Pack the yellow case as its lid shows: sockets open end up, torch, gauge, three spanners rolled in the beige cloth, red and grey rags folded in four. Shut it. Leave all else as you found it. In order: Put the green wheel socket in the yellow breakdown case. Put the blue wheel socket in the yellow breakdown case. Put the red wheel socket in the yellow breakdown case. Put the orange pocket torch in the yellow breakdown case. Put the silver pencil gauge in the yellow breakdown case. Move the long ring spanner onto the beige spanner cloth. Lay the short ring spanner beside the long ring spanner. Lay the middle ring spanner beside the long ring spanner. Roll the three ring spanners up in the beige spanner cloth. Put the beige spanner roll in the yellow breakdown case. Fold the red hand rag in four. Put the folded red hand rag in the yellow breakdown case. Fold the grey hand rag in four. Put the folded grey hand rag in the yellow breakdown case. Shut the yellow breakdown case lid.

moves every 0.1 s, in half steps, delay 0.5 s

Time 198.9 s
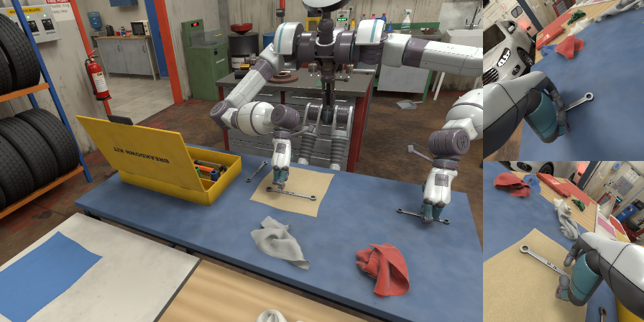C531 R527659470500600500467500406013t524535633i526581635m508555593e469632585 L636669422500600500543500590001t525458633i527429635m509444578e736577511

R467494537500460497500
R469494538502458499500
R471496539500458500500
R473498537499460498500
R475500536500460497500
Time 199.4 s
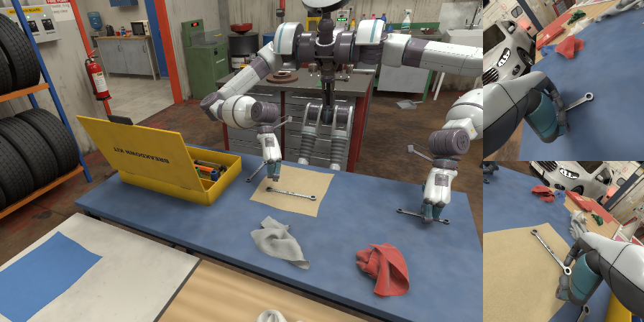C531 R518657481499600500507500400013t524535633i526581635m508555593e454623603 L636669422500600500543500590001t525458633i527429635m509444578e736577511

R477504537502458499500e480472530
R479506536502458499500
R479506536502460499500
R479508536502460499500
R481508534502460499500
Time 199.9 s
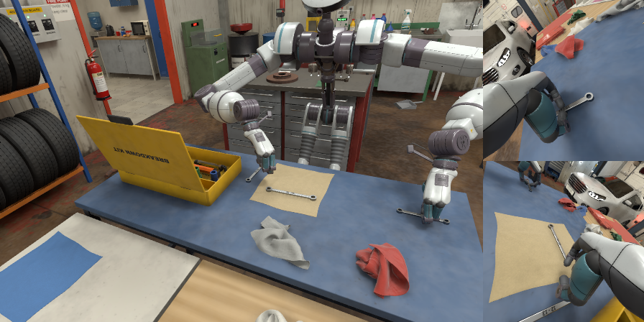C531 R511655490499600499541499409013t524535633i526581635m508555593e447616615 L636669422500600500543500590001t525458633i527429635m509444578e736577511

R483514530502468499500
R487518522502476499500
R494526512502486499500
R498528504
R500524500503498500500
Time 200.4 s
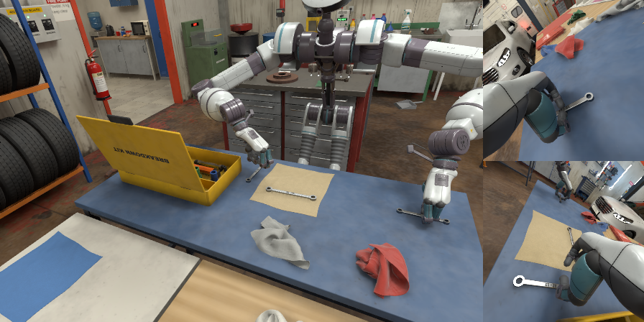C531 R506657500500600499571500430013t524535633i526581635m508555593e444612621 L636669422500600500543500590001t525458633i527429635m509444578e736577511

R500516500
R500508500
Rt501500501
hold
hold
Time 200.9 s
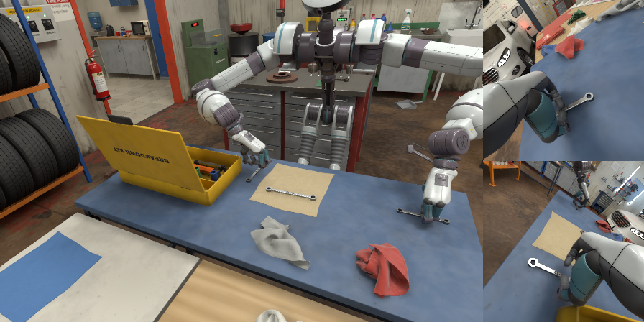C531 R504661504500600499581499441013t524535633i526581635m508555593e444613622 L636669422500600500543500590001t525458633i527429635m509444578e736577511

Rt500499500
R499502498500502500500t500500499i500499500
R499502498500504500500t500503499i500497499m500500499
R498504497500508500500t500505498i501495498m500499496
R496508498500512500500t500506498i501495498
R495510496500514500500m500500496
R493512498499514498500t499498501i499503501m500500503
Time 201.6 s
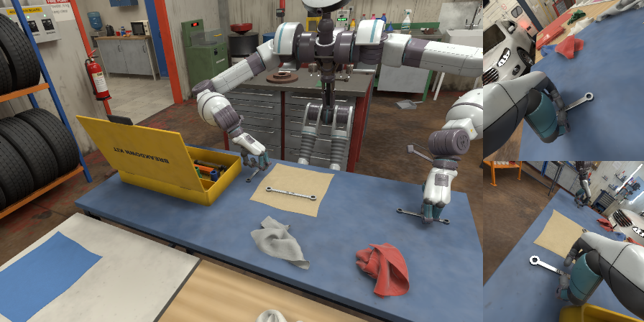C531 R503663504500600500581500442013t524535633i526581635m508555593e445614622 L636669422500600500543500590001t525458633i527429635m509444578e736577511

R495512496499512498500t499496502m500500503
R496512498t499495503i499503502m500500503
R499512498500502500500m500501502
R500512500t500498501
R500510500
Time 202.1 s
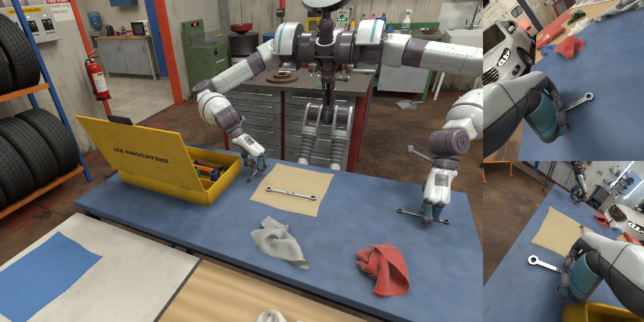C531 R503665504500600501576500435005t525540631i527576633m508554589e445615624 L636669422500600500543500590001t525458633i527429635m509444578e736577511

R500506500t500500499
R500506500
Rt500501500
hold
Rt500501500
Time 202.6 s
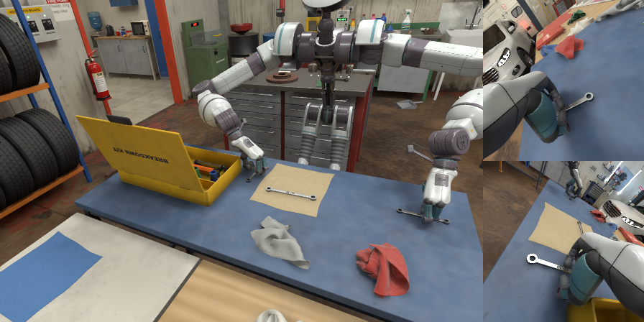C531 R502668503500600500572500431012t524535634i526580635m508555593e445616625 L636669422500600500543500590001t525458633i527429635m509444578e736577511

hold
Rt500503500i500497501
R502504499t500504500i500496501
R503504498t500504500i500496501
Rt500503500i500495501
Rt500503500i500495500
Rt500503500i500495500
Rt500503499i500495500
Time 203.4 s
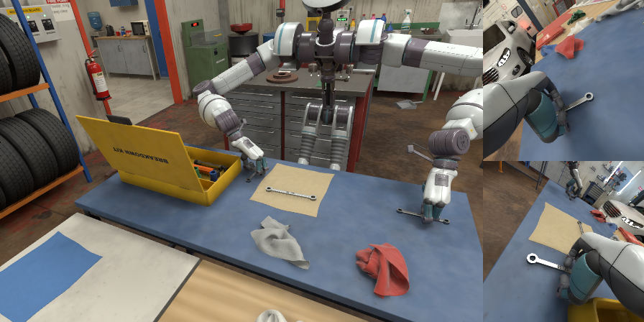C531 R502668503501600500572499431008t524538634i526577635m508555593e445616625 L637669422500600500543500590001t525458633i527429635m509444578e736577511

Rt500500499i500499500
R498502501t501502498i501498499m500500497 L500500500
Rt501505497i501496497m500499496
R500500500i501496498
Rt500506498i500495498m500500496
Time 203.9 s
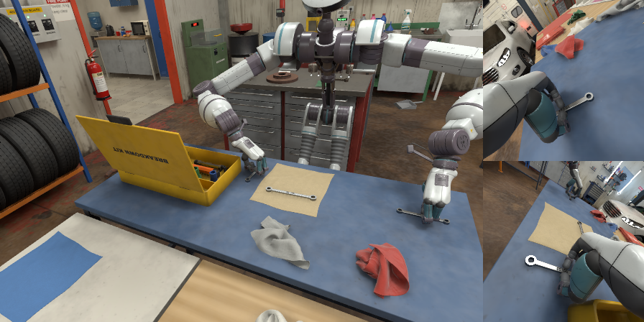C531 R502668503501600500572499431001t524542634i527572635m508555593e445616625 L637669422500600500543500590001t525458633i527429635m509444578e736577511

Rm500500496
Ri501495498m500500496
Rt501504499m500500496
Rm500500496
Rm499500503
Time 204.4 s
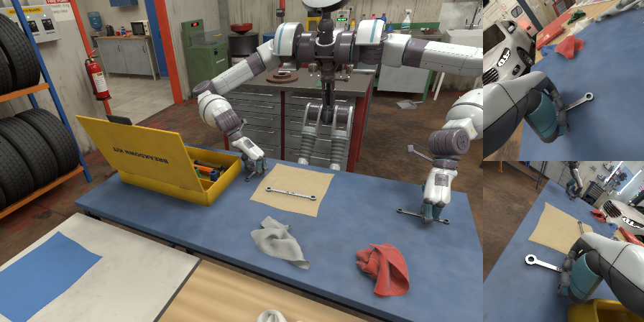C531 R502668503500600500572500431000t524542632i527571635m508554589e445616625 L637669422500600500543500590001t525457633i527429635m509444578e736577511

Rm500500503
hold
Rm500500503
hold
Rm500500503
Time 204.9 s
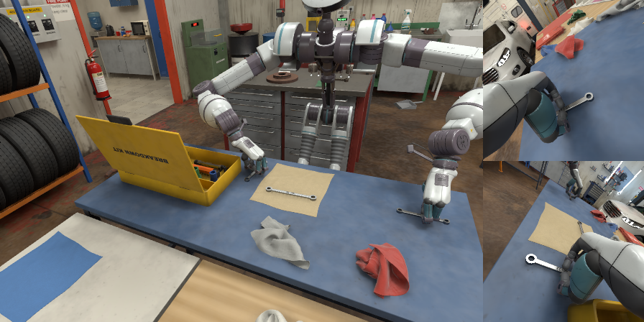C531 R502668503500600500573500431000t524542633i527571635m508554583e445616625 L637669422500600500543500590001t525457633i527429635m509444578e736577511

Rm500501503
Rm500501503
hold
hold
Lm499500502
hold
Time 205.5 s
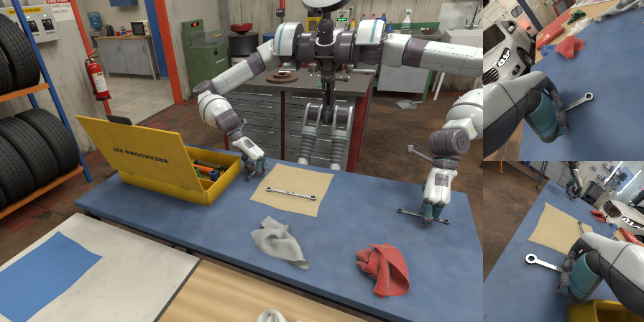C531 R502668503500600500573500431000t524542633i527571635m508554590e445616625 L637669422500600500543500590001t525457633i527429635m509444578e736577511

hold
Lm500500502
Lm500500502
Lm500500502
Lm500500502
Lm500500502
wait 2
Rm500499501
Rm500501503
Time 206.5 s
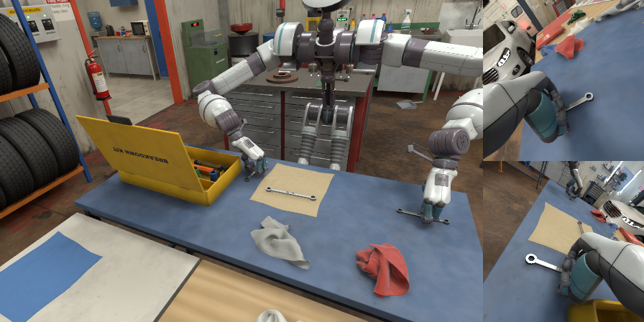C531 R502668503500600500573500431000t524542633i527571635m508555592e445616625 L637669422500600500543500590001t525457633i527429635m508444582e736577511

hold
Rm499501503
Rm499501503
Rm500501503
Rm500501503
Rm500501503
Rm500501503
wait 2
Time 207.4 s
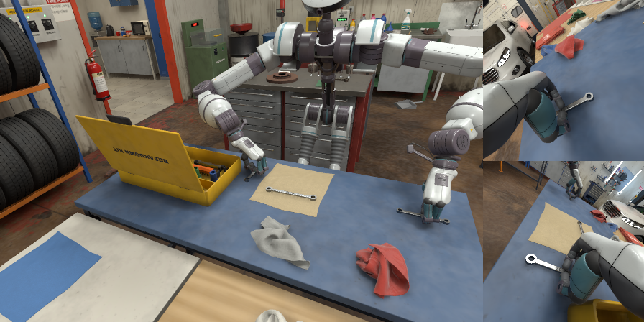C531 R502668503500600500573500431001t524542633i528571635m508556597e445616625 L637669422500600500543500590001t525457633i527429635m508444584e736577511

Rm500497500
Rm500501503
hold
Rm500501503
Rm500502503
Rm500502503
Rm500502503
Rm499502503
hold
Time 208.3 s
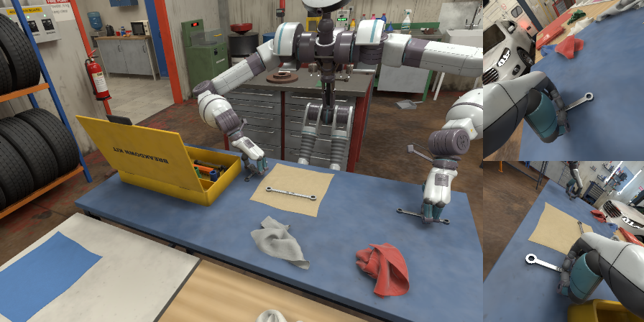C531 R502668503500600500573500431002t524542633i528571635m508557603e445616625 L637669422500600500543500590001t525457633i527429635m508444584e736577511

hold
Rm500497500
Rm500502503
Rm500502503
Rm500502503
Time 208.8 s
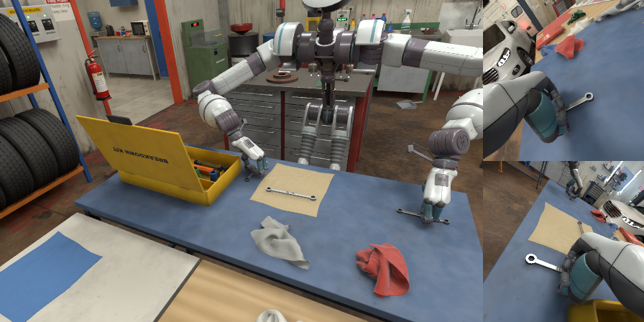C531 R502668503500600500573500431003t524542633i528571635m507560607e445616625 L637669422500600500543500590001t525457633i527429635m508444584e736577511

Rm500502503
Rm500502503
Rm500502503
Rm500502503
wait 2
R500498500
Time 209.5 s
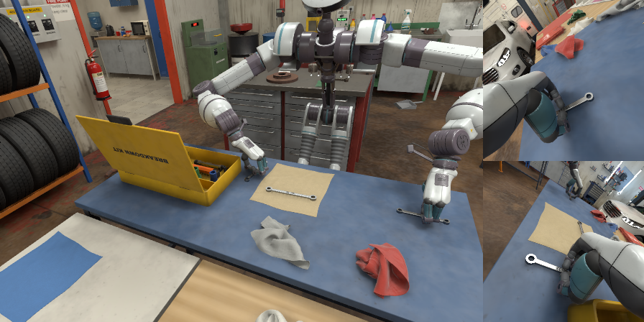C531 R502668503500600500573500431003t524542633i528571635m507561611e445616625 L637669422500600500543500590001t525457633i527429635m508444584e736577511

R500496500
R502490499
R502486499
R502482499
R502482499e495486496
R502480499
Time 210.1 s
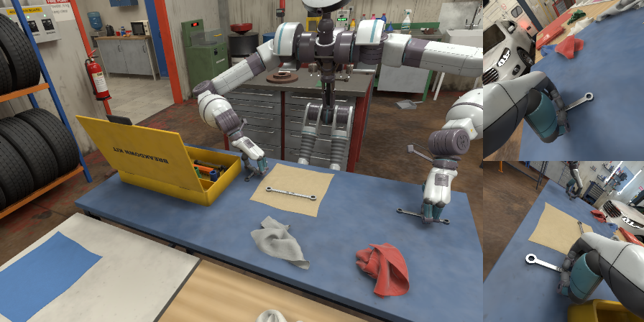C531 R502668503500600500573500431004t524543633i528571635m507563615e445616625 L637669422500600500543500590001t525457633i527429635m508444584e736577511

R503478498500502500500
R506478498500504500500
R508474497500504500500
R509472496500504500500
R512470493500506500500
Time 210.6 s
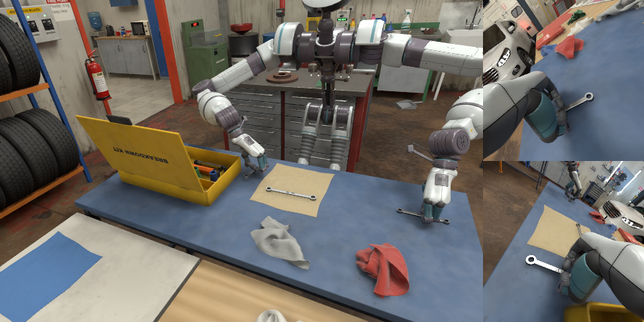C531 R503663503500600500573500431004t525543633i528570635m507564615e444613624 L637669422500600500543500590001t525457633i527429635m508444584e736577511

R512470493500506500500
R512470493500506500500
R511472494500506500500
R511474494
R506480495500504500500
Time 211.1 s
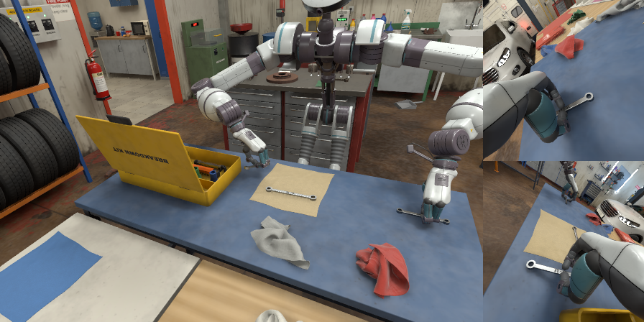C531 R505657502500600500570500428004t525543633i528570635m507564615e444612623 L637669422500600500543500590001t525457633i527429635m508444584e736577511

R505486496
hold
hold
R500500500
hold
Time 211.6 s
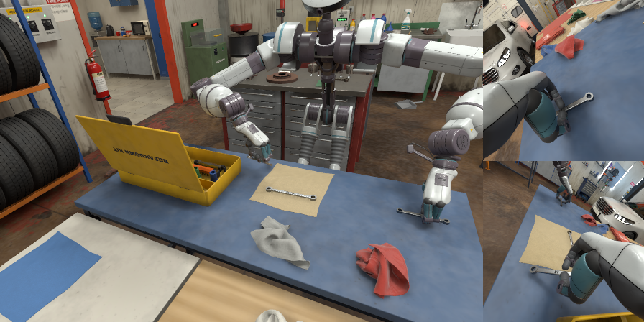C531 R508651500500600500567500426004t525543633i528570635m507564615e444611621 L637669422500600500543500590001t525457633i527429635m508444584e736577511

hold
R504498495500504500500 L500498500
R507496490500510500500 L500496500
R516494481500518500500 L499492498
R521490474500526500500 L500488500
R525488469500530500500 L500486500
R526488468500532500500 L502484499
R526490468500532500500 L500484500
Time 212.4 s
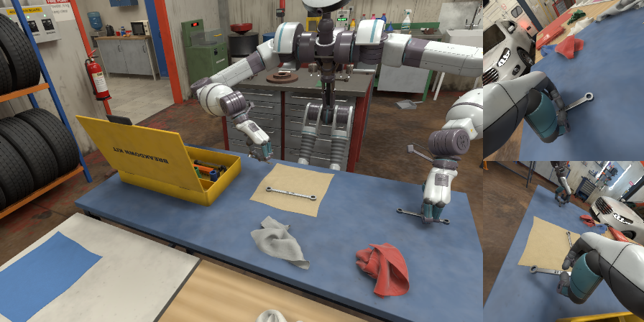C531 R508649500500600500565500424004t525543633i528570635m507564615e444610620 L637669422500600500543500590001t525457633i527429635m508444584e736577511

R526490468498532501500 L500484500
R526488468500532503500e513506458 L500484500
R526488468500532503500 L500484500
R525488467500534500500 L498482501
R528490467500534500500 L498480501
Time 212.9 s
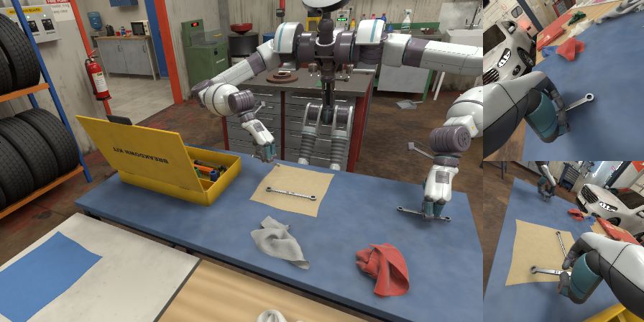C531 R513647493501600500547500412004t525543633i528570635m507564615e446612614 L637666422500600500543500590000t525457633i527429635m508444584e736576512

R527490465498532501500 L497478502
R527494465500532503500 L492478503
R527500463501532502500 L491476504
R530504460500532500500 L492476503
R530508460498532501500 L494476505e499488498
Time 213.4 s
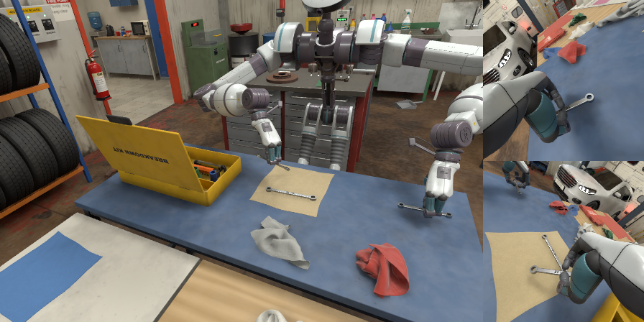C531 R520644485501600500520500402004t525543633i528570635m507564615e450615603 L636662422500600500543500590000t525457633i527429635m508444584e737575512

R530510460500532503500 L492474503
R532508459500532503500 L491474504
R532510459501532502500e547510440 L492478506
R529510461500530500500e545506444 L492478503
R525508464498528501500 L494478502
